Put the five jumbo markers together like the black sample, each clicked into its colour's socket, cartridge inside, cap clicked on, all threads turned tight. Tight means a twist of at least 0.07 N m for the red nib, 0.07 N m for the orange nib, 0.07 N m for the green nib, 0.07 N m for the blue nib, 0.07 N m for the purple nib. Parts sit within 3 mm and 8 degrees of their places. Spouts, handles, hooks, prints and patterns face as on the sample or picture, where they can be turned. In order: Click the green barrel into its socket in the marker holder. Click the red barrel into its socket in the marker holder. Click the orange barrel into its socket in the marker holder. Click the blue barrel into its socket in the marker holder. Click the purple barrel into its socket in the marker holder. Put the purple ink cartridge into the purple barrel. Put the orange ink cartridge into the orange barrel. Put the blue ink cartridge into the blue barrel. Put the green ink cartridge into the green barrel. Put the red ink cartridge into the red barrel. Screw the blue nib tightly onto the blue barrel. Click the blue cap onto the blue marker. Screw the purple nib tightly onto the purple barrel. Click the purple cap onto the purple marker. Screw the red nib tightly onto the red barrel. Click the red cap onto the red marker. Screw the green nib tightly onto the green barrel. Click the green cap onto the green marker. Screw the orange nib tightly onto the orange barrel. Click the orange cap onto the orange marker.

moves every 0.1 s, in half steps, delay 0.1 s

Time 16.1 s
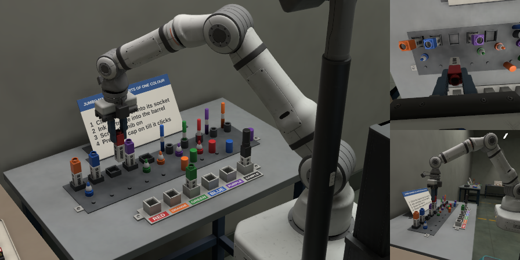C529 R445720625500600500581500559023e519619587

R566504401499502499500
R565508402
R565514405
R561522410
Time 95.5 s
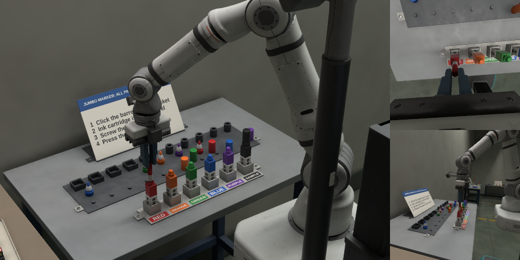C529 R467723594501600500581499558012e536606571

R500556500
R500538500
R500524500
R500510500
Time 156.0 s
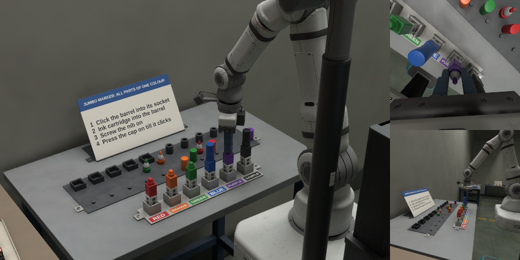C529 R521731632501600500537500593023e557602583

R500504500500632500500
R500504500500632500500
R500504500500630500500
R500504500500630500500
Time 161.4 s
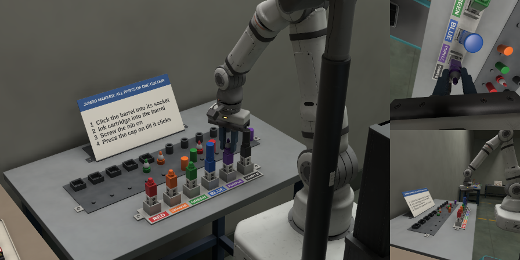C529 R521731632500600500413500549023e557602583

R500500500500588500500
R500500500500620500500
R500502500500628500500
R500502500500630500500
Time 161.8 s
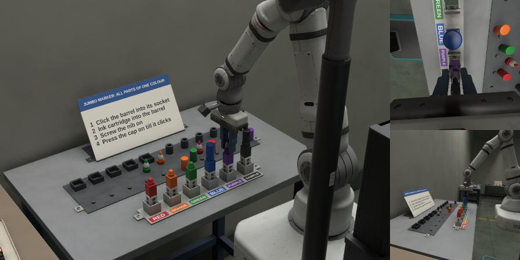C529 R521732632501600500457500590023e557602583

R500502500500630500500
R500502500499630501500
R500502500499630501500
R500502500499630501500
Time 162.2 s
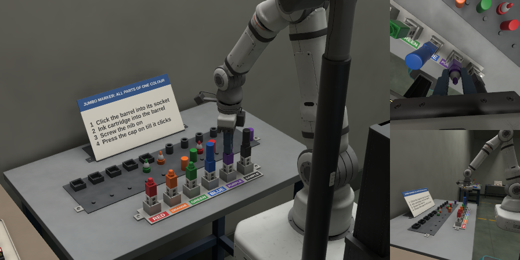C529 R521732632501600500543500590023e557602584

R499502499500630500500
R499502499501632501500
R499502499500632503500
R500502500500630503500
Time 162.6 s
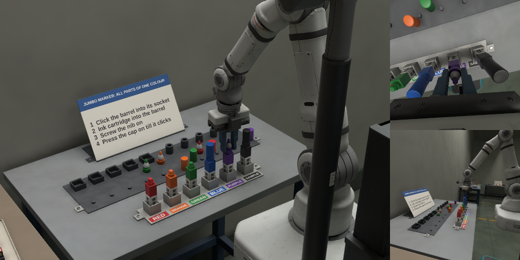C529 R521732632501600500598499522023e557602583

R499502501500630503500
R499502501500630503500
R499502501501630501500
R499502501501630501500
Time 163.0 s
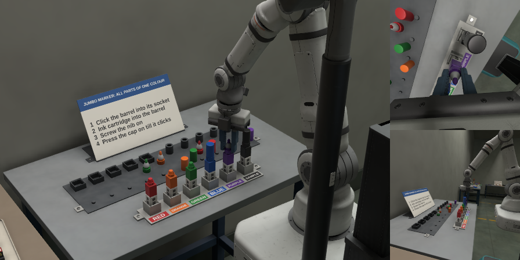C529 R521732632501600500584499446023e557602584

R499502501501630501500
R499502501501630501500
R499502501501630501500
R499502501501630501500
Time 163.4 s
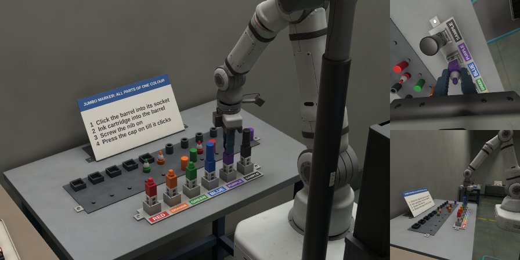C529 R521732632501600499500499400023e556602584

R499502501501628501500
R499502501501590501500
R500500500501542499500
hold
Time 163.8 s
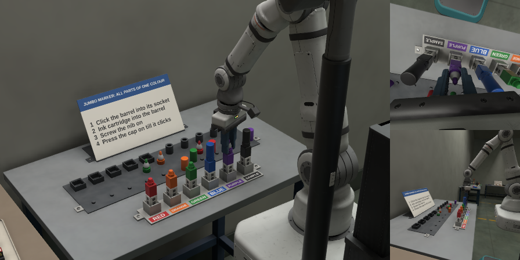C529 R521732632500600500433500426023e557602584

R500500500500502500500
hold
hold
R500500500500498500510
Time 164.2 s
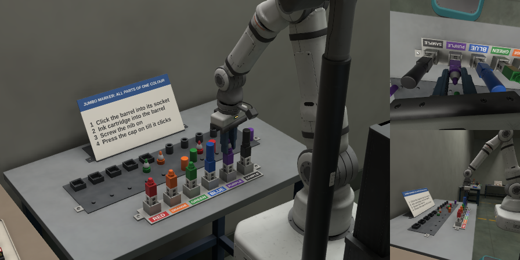C529 R521732632500600500432500427023e557602584

R500500500500500500507
hold
hold
R500500500500480500500
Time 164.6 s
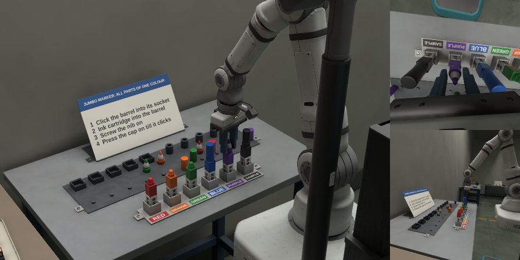C529 R521732632500600500432500427030e557602584

R500498500500434500500
R500498500500394500500
R500498500500374500500
R500500500500370500500
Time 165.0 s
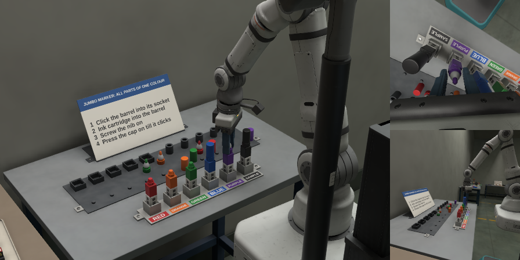C529 R521732632501600500486500401030e557602584

R500500500500370500500
R500500500500370500500
R500500500500370500500
R500500500500370500500
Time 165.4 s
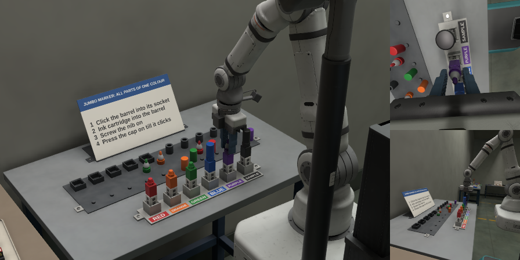C529 R521732632501600500569499427030e557602584

R500500500500370500500
R500500500500370500500
R500500500500370500500
R500500500500370500500
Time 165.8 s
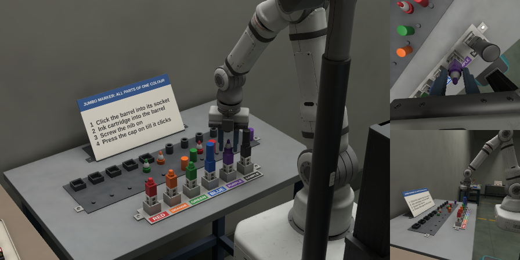C529 R521732632500600500600500508030e557602584

R500498500500370500500
R500498500500370500500
R500500500501370499500
R500500500501370499500
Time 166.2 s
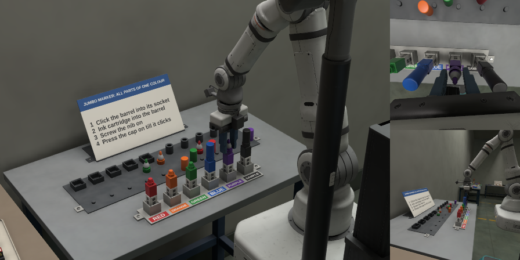C529 R521732632500600500565500576030e557602584

R500500500500370500500
R501500501500370500500
R501500501500370500500
R500500500500388500486
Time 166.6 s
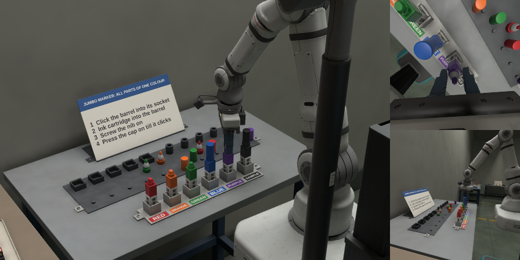C529 R521732632500600500470500595030e557602584

R500498500500434500500
hold
hold
R500500500500500500500
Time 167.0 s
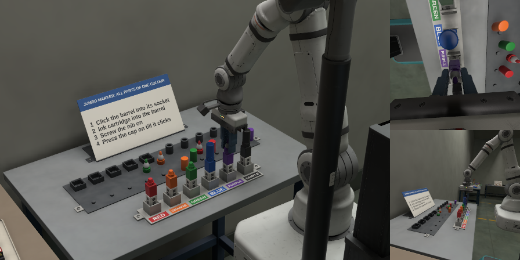C529 R521732632500600500444500583023e557602584

hold
R500500500500518500500
R500502500500564500504
R500502500500606500500
R500502500500626500500
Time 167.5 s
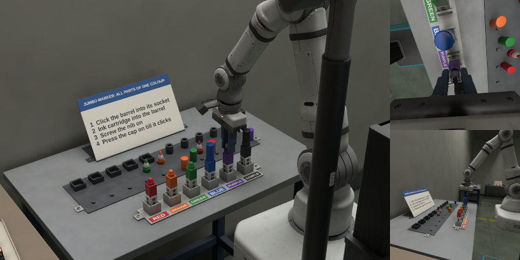C529 R521732632500600500468500595023e557602584

R499502499500630500500
R499502499500632500500
R500502500499632501500
R500502500499630501500
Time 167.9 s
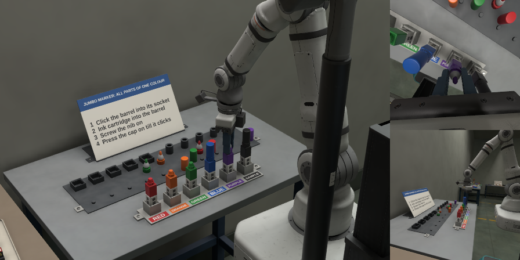C529 R521732632501600500554499584023e557602584

R500502500500630503500
R499504499500630500500
R499504499500630500500
R497504500499630501500
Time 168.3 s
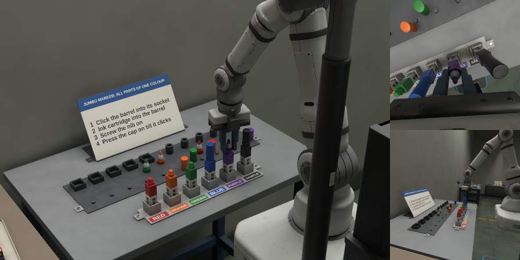C529 R521732632501600500598499522023e557602584

R500502500500630503500
R500502500500630503500
R499502501501630501500
R499502501501630501500
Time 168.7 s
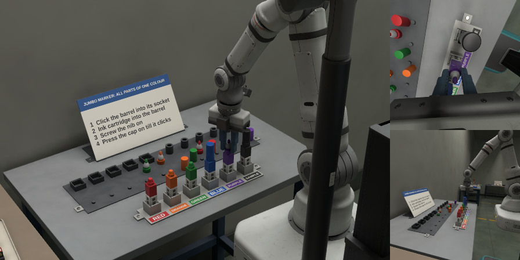C529 R521732632501600499578499437023e557602584

R499502501501630501500
R499502501501630501500
R499502501501630501500
R499502501501632501500
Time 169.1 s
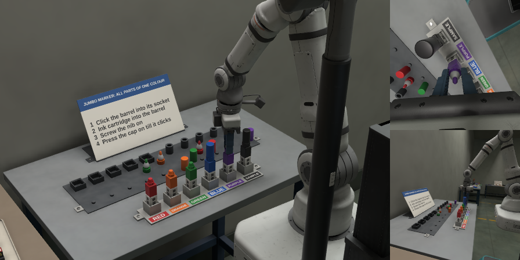C529 R521732632501600499500499400023e556602584

R500502500503614500500
R500502500501566499500
R500502500500524500500
hold
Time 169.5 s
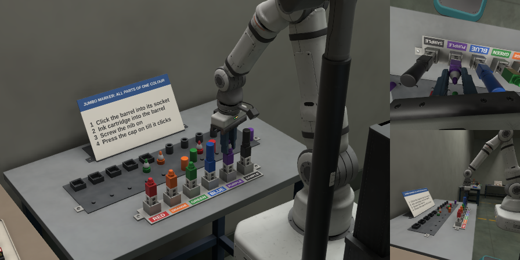C529 R521732632501600500434501425023e556602584

hold
R500502500500502500511
hold
hold
hold
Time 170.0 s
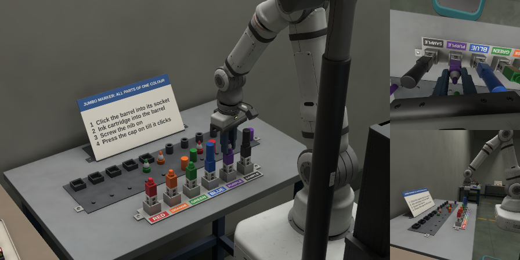C529 R521732632500600500432501426028e556602584

hold
hold
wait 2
R500476500
R500448500
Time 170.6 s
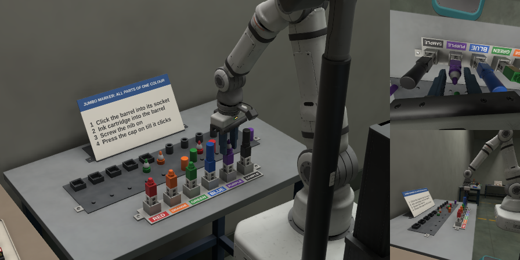C529 R521732632501600500432500427034e557602583

R501418501500498500500
R505410510500492500500
R515426540500470500500
R527456571499448499500
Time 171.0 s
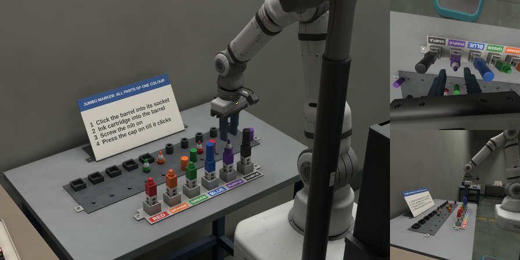C529 R521719633500600500434501425034e563599576

R535492592499434499500
R535516598499430499500
R537532596500428500500
R535540595501428499500
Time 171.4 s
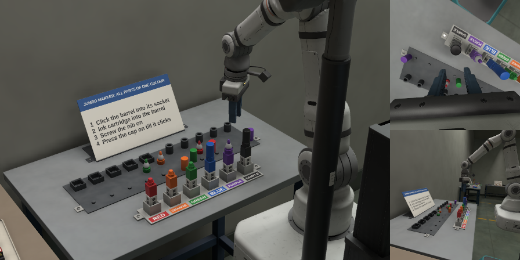C529 R528715651501600499475499403034e561602587

R535544595503430500500
R534544593503432500500
R534548591500432500500
R534552588500434500500
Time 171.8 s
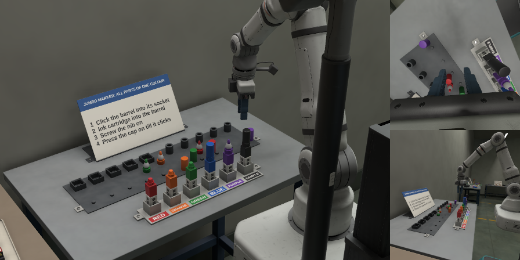C529 R535724670500600500522500403034e560609603

R530560582500438500500
R529564575503444500500
R521564554501458499500
R513556536501474499500
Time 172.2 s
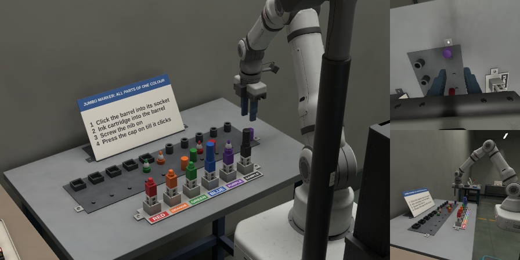C529 R540735685500600499556499417034e559616616

R505542515500486500500
R502528507
hold
R500504500
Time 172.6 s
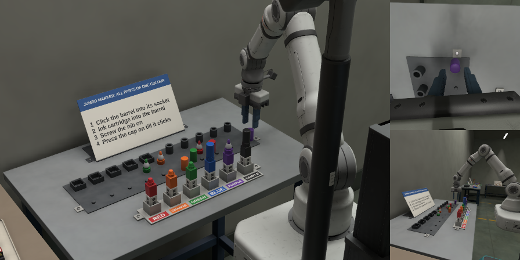C529 R542744689500600499567499426034e559622623

hold
hold
R501510499
R501524499
R500536500
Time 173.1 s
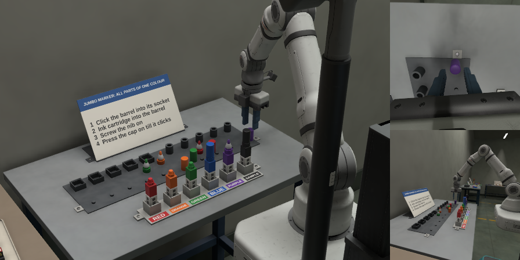C529 R542746689500600499567499425034e559623624

R500538500
R500530500
R501520499
R500510500
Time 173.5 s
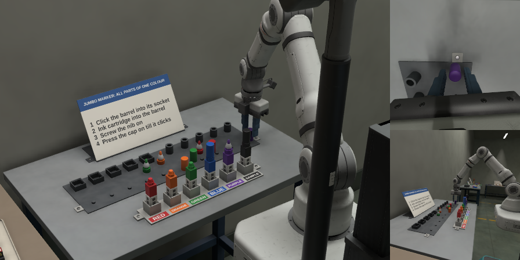C529 R542753689500600499567499425034e558626627

hold
hold
R500498500500500500466
hold
hold
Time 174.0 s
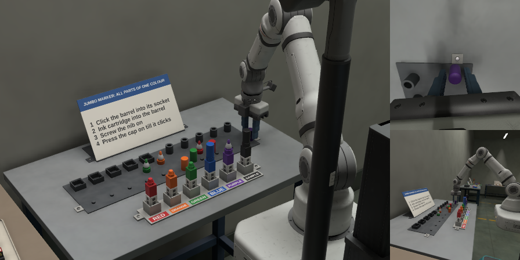C529 R542753689500600499567499425033e558627627

hold
hold
hold
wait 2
R500474497
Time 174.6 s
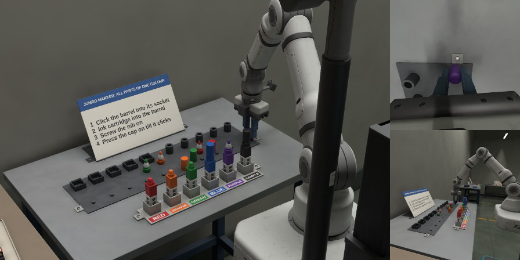C529 R542753689500600499567499425022e558627627

R500448494501496501500
R493418480503484500500
R487408464500472500500
R478406442499458499500
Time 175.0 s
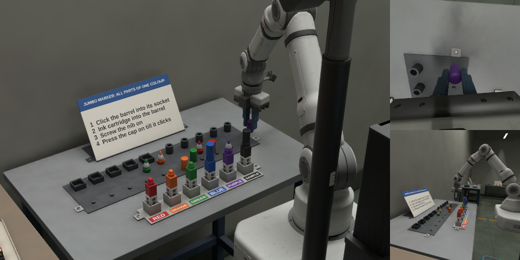C529 R541740686500600500573500432022e559618618

R473416426499448499500
R469430415500440500500
R466440409500434500500
R466446407499430499500
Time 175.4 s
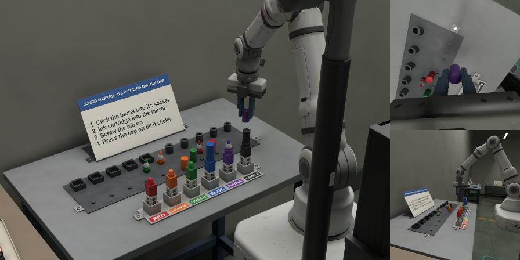C529 R536726672500600500592500460022e560610605

R465448402499428499500
R465452402497428500500
R463456401497428500500
R462466400499426501500
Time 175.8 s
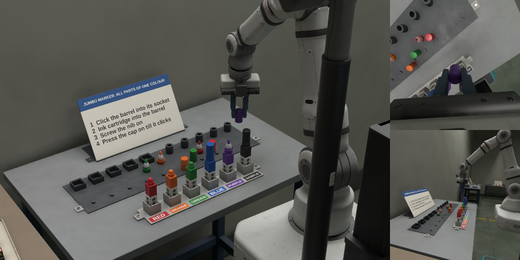C529 R529716653501600500600499509022e561602588

R462478400500426500500
R471500416500438500500
R479518440499456499500
R487528469497476500500
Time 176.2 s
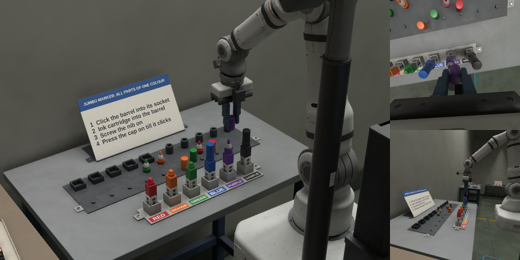C529 R522714634501600500583499555022e565598573

R492526488
hold
R500506500
hold
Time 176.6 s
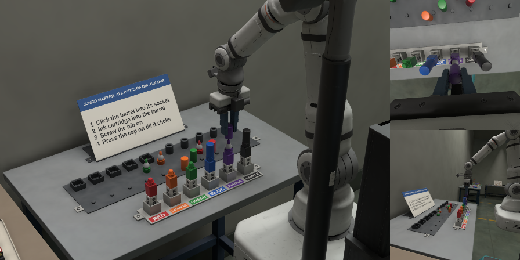C529 R521717632501600500581500559022e564599574

hold
R499514501
R499526501
R500534500
R500532500
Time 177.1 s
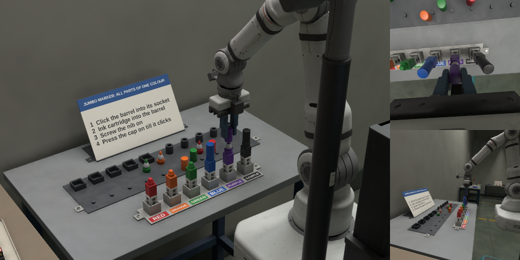C529 R521720632501600500581500559022e562599576

R501528499
R500522500
R500516500
R500512500
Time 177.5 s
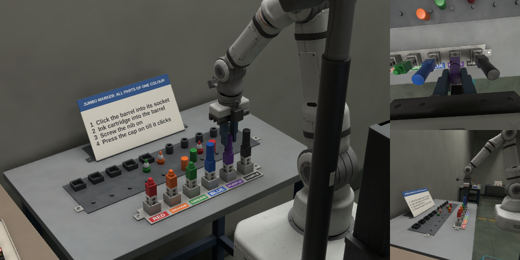C529 R521726632501600500581500559022e560600579

R500510500
R500514500
R500518500
R500520500
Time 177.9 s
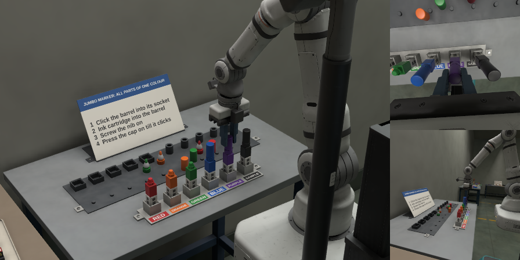C529 R521726632500600500581500559022e559600580

R500524500
R500528500
hold
R501528499
hold
